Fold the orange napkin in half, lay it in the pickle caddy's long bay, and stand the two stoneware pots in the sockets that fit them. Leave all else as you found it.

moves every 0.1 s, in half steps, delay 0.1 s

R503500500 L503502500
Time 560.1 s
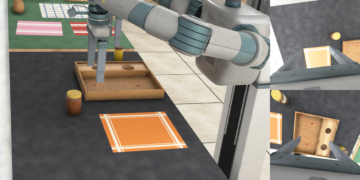C525 R491658718500600500472500596128e497605801 L480648602500600500471500596128e548592551

B495499495
B482497482
B466494465
R511498507 B454492454
L512490508 B452492452
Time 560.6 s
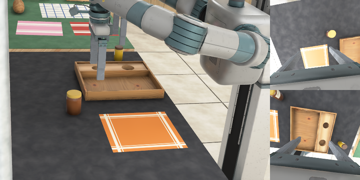C525 R500658729501600501478500598128e509605810 L483649615501600501478500597128e548592558

B459493460
B475496474
hold
hold
hold
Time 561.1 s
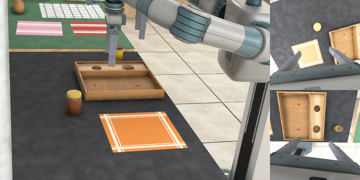C525 R520658748500600500488500599128e540605829 L490648636500600500488500599128e548593575

hold
hold
hold
hold
hold
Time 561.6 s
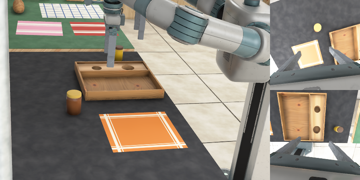C525 R519658748500600500488500599128e539605829 L490648636500600500487500599128e548592574

hold
hold
hold
R507504486 L506514492500498500495
R510510468500500500490 L510532484500498500476
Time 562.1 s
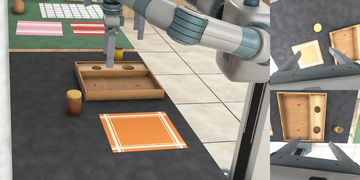C525 R519658747500600500488500599128e539605828 L490648635500600500487500599128e548592574

R518518435500498500500 L515564466500496500500
R526526404500496500487 L521590451500494500480
R532530381e424486399 L526610441500492500500
R535534368500496500492e420486382 L531622434500490500481
R538534365500496500500e422488372 L531626434501490502500
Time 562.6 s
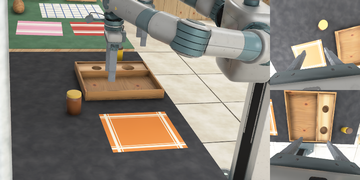C525 R523662732500600500486500599102e530604818 L493663627500600500484500599070e551600567

R538536365500496500492e427494365 L531626434501490502480
R538536365498496501500e434498361 L531626434500490500500
R538536365498496501492e442502355 L530624440500492500495
R538536365497496500500e452504354 L525614452500494500500
R538536365497496500492 L518600466500496500500
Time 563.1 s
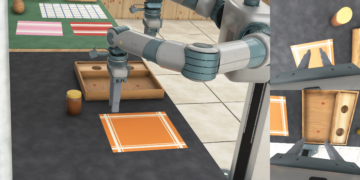C525 R530669704500600501484499599087e515602790 L499689614500600500477500597040e559613556

R536536367497496500500 L510576481
R537536368498496501493 L505554493e500522497
R537534368498496501500 L503530500e497508503
R537534368498496501492 L501514502
R537538368497496500500
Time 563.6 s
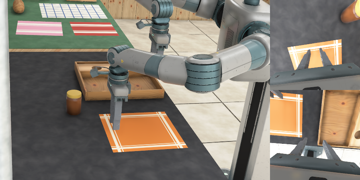C525 R537676676500600501481499598063e509604758 L500702611500600500476500597040e561620553

R536534367497496500492
R536536367497496500500e518520361
R537536368498494501492
R537536368
R536536370498496501492
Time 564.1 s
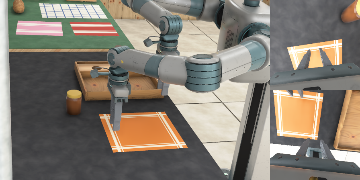C525 R545683649500600501478499597047e511609729 L500702611500600500476500597040e561620553

R533540375498496501500
R530546387
R524562417
R514576449497498500500
R506574476
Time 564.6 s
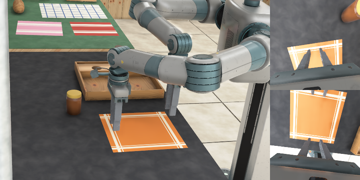C525 R551693626500600501476499597039e520615705 L500702610500600500476500597040e561620553

R502560493 L501500504
R502536499
R501518502498500501500
hold
hold
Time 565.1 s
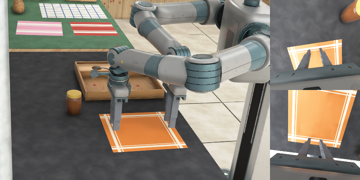C525 R551702624500600500475500597039e521622702 L500702611500600500476500597040e561620553

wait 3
R503500503 L503500503
R504500505
hold
L503500503
hold
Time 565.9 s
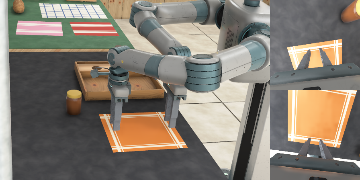C525 R552702624500600500475500597039e521622702 L501702611500600500476500597040e561620553

hold
R501508502 L501510502
R500524500 L500524500
R499534498500502500500 L500536500
R499536498 L500538500
R498530501 L500530500498502501500
R503520503498502501500 L501520502
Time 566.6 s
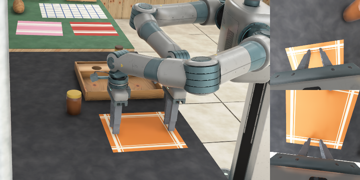C525 R551706624500600500476500597039e521625701 L500707611501600500476500597040e561622554

R503514503
L503512500500500500500
R503510503502500499493 L503510500500500500493
R503508503500498500500 L503508500500498500500
R503506503500498500493 L503508500500498500493
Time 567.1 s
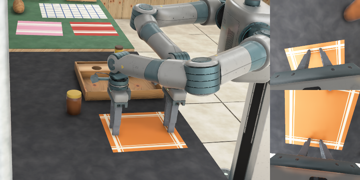C525 R551707624499600500476500597038e521626701 L500707611499600500476500597034e561623554

R503506503500498500493 L501506502
L501506502500498500493
R501506502500498500493
L501504502500500500493
R503506503500500500493 L501504502500500500500
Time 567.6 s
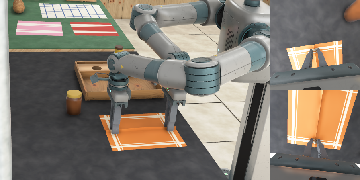C525 R551707624500600500475500597021e521626701 L500707611500600500475500597021e561623553

L501506502500500500494
R503504503500500500494
L503506500500500500497
R500504503500500500497
L503506500500500500497
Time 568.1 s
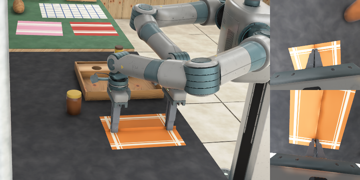C525 R551707624500600500475500597007e521625701 L500707611500600500475500597002e561623554

R500504503500500500497
hold
hold
R501492502 L503494500
R502476499 L504476499
R503444495 L503446495
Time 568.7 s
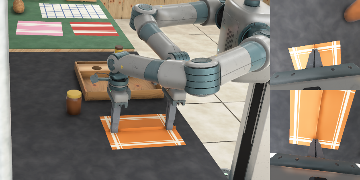C525 R551707624500600500475500597001e521625701 L500707610500600500475500597002e561623553

R506416492 L505414493
R505392490 L505392490
R507382489 L507380489499500498500e513438497
R504378489 L505378488
R503384492 L504382489
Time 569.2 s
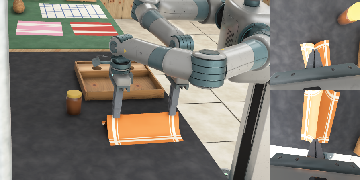C525 R552688621500600500475500597001e522616701 L501688608499600500475500597002e564616552

R501404502 L502404499
R500434513 L499432511
R495476531 L495476531
R489514546 L491514547
R485544560 L485546563
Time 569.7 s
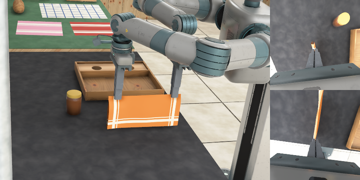C525 R551673623500600500475500597001e523606702 L501673610500600500475500597002e564607553

R483562570 L483562570
R483570575 L484568574e448526541
R484570577 L483570575e448526544
R484568577 L484568577e446524551
R484568577 L483568575
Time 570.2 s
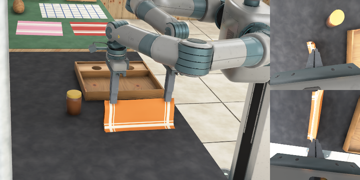C525 R548684635500600500475500597001e516611714 L497684622501600499475501597002e554611560

R484566574 L484566574
R484562571 L486562570
R486560564 L486560564
R488558560 L488558560
R489554554 L490554553
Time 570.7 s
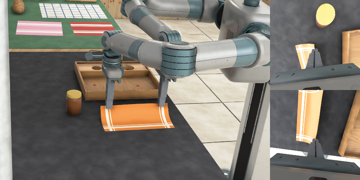C525 R544698651500600500475500597001e511619727 L493698638501600500475501597002e545617570

R491546547 L491546547
R493534535 L493534535
R497524524 L497522524
L499512514
R501506507500500500540 L501506507500498500540
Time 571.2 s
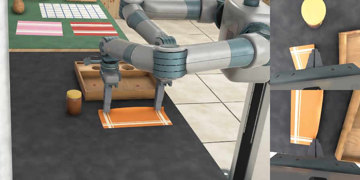C525 R542706659500600500475500597001e509624735 L491706645500600500475500597002e539623577

R500496503500500500540 L500496503500500500540
R500488503500500500540 L501488502500500500540
R501478502 L501476502500500500513e498480504
R503470503 L501470502
R503472503 L501472502
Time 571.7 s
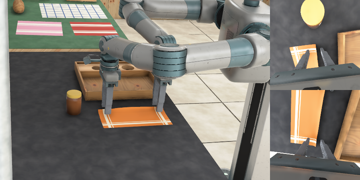C525 R542704659500600500475500597049e509624735 L491704646500600500475500597050e539622578

R501478502 L501478502
L504488502
hold
R501500502 L501498502
hold
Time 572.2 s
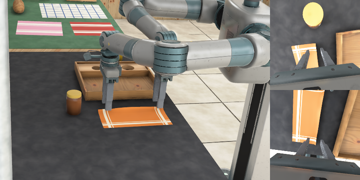C525 R542700659500600500475500597049e509621736 L491701646501600500475500597050e539619578

hold
R501508502 L501508502
R503514500 L501514502
R503526500 L503528500
R503534500 L503534500
R503534500 L503534500
R503526500 L502524499
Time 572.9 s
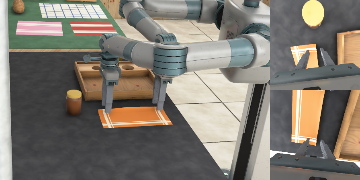C525 R542704659500600500475500597049e509623735 L491704646501600500475500597050e539621578

R501516502 L501514502
R501508502
hold
R501502502500500500460 L501502502500500500460
R501500502500500500460 L501500502500500500460
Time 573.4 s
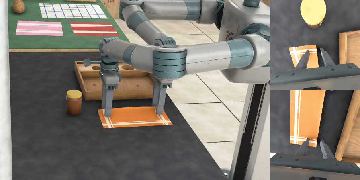C525 R542707659500600500475500597049e509626735 L491707645500600500475500597050e539623578

R501500502500500500460 L501500502500500500460
R501500502500500500489 L501500502500500500488
hold
hold
hold
